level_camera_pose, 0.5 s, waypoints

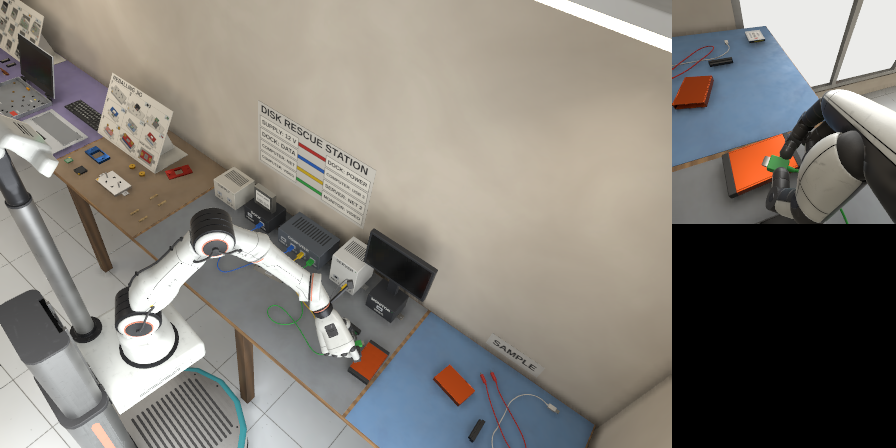R 225 1459 800, 47 85 22, 24 11 -96, 6, tips 24 45 155, 26 81 158, 9 64 89, -14 61 80, -31 59 72. Base. Camera 1550, 8 73 68, 99 -11 0
R556865450547585522524511404006t500500500i500500500m500500500r500500500l500500500 B500500500

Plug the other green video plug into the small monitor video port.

R566872474528585545576509435000t503529485i506472480l501500500
